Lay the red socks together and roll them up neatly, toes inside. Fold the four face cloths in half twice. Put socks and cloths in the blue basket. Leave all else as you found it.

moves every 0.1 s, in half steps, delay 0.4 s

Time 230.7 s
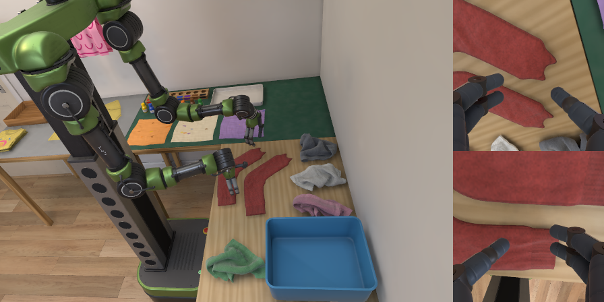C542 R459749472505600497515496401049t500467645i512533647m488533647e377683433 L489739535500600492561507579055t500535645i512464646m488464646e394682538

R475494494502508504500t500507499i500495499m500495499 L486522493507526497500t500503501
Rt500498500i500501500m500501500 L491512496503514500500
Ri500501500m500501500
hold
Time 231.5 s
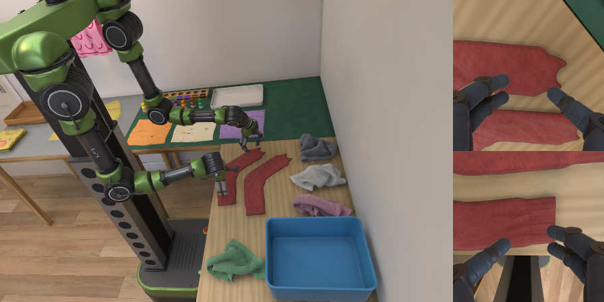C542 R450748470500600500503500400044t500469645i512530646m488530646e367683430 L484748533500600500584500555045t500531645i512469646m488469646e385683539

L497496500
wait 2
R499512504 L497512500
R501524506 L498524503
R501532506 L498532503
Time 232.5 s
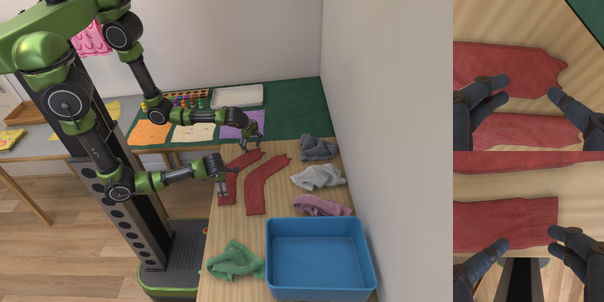C542 R450750470500600500503500400045t500468645i512530646m488530646e367683430 L484750533500600500583500555045t500531645i512469646m488469646e385683539

R499520502 L499520502
R500516500 L497518500
R499514502 L499514502
R500512500 L498510499
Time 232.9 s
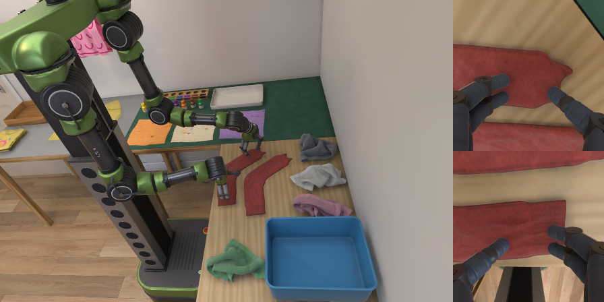C542 R450756471500600500503500400045t500468645i512530646m488530646e369683431 L484755534500600500583500555045t500531645i512469646m488469646e386683539

R498510499 L498508499
hold
hold
L499500502
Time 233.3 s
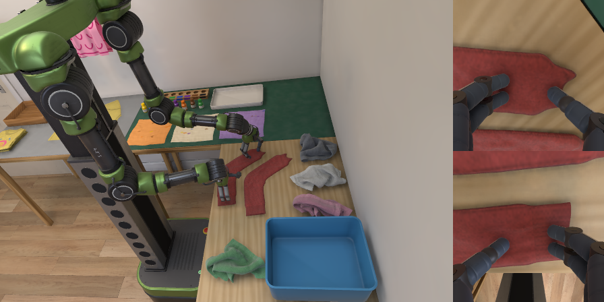C542 R450759471500600500502500400045t500468645i512530646m488530646e370683431 L484759534500600500583500555045t500531645i512469646m488469646e386683539

hold
hold
R497502500 L498502499
R497504500
L498502499
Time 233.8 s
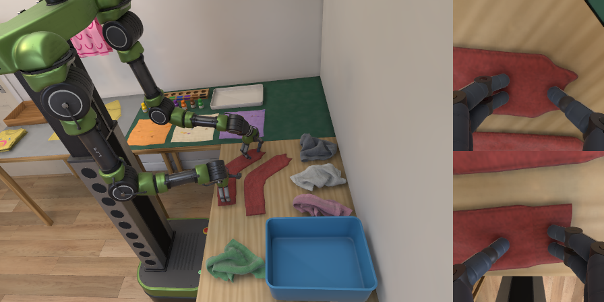C542 R450760471500600500502500400045t500468645i512530646m488530646e370683431 L484760534500600500583500555045t500531645i512469646m488469646e387683539

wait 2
Rt500504500i500497500m500497500 Lt500496499i500502500m500502500
Rt500513497i500490498m500490498 Lt500488497i500508499m500508499
Rt500522493i500483496m500483496 Lt500481494i500514497m500514497
Rt500520493i500483496m500483496 Lt500482495i500515497m500515497
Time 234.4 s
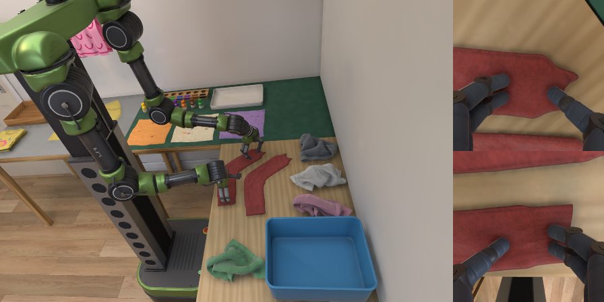C542 R450760471500600500502500400045t500468645i512530646m488530646e370683431 L484760534500600500583500555045t500531645i512469646m488469646e387683539

Rt500512497i500489498m500489498 Li500511498m500511498
Rt500485505i500510503m500510503 Lt500497501i500505500m500505500
Rt500482507 Lt500502503i500501501m500501501
Ri500512503m500512503 Lt500505504i500498502m500498502
hold
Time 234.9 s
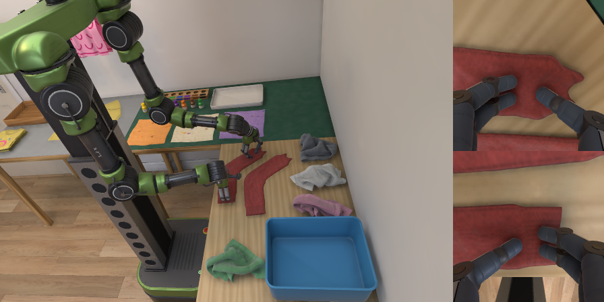C542 R450760471500600500502500400012t500487640i512516643m488516643e370683431 L484760534500600500583500555017t500515641i512481644m488481644e387683539

Rt500496501i500504501m500504501
Ri500504501 Lt500502501i500499501m500499501
R498496499t500497501m500503501 L498496499t500502501
R498492499t500496501i500504501m500504501 L498490499t500504501i500498501m500498501
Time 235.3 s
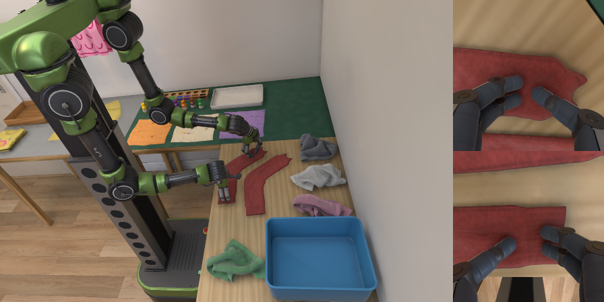C542 R450760471500600500502500400031t500475645i512524646m488524646e370683431 L484760534500600500583500555011t500513643i512485645m488485645e387683539

R498488499 L498488499t500507501i500495501m500495501
R499488502t500498500m500502500 L497488500t500504501i500497501m500497501
Rt500499499 Lt500507501i500493501m500493501
Ri500500499 L497494500t500502500i500498500m500498500
R499496502t500498499i500502499m500502499 Lt500507500i500493500m500493500
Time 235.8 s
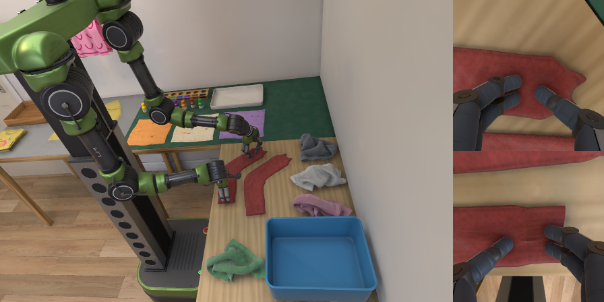C542 R450760471500600500502500400038t500472646i512527647m488527647e370683431 L484760534500600500583500555016t500516645i512483646m488483646e387683539

R498498503t500499500i500501500m500501500 Lt500501500i500499500m500499500
R499498504t500496500i500504500m500504500 L498498499499500502500t500507500i500493500m500493500
R498498506t500498500i500502500m500502500 Lt500501500i500499500m500498500
R498498506498500499500t500495500i500505500m500505500 Lt500507500i500493500m500493500
